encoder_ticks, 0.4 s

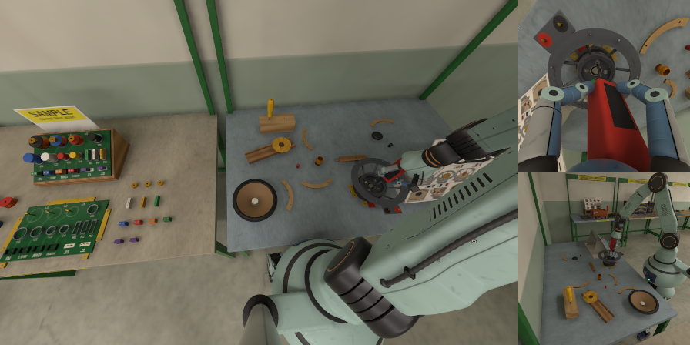R joints 53 18 124 23 33 -95, 279 -306 194, 17 4 -99, 91 39 17, 40, tips 0 -24 146, 22 17 146, -29 14 146. Torso joints 317. Base. Camera 34 203 751, 48 -5 -87, -10 -99 0
2649,2253,3456,2308,2429,971,40,0,-24,146,22,17,146,-29,14,146,317,0,0,2048

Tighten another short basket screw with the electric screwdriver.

2662,2249,3434,2281,2422,1157,25,-1,-11,140,-8,7,129,7,0,126,317,0,0,2048
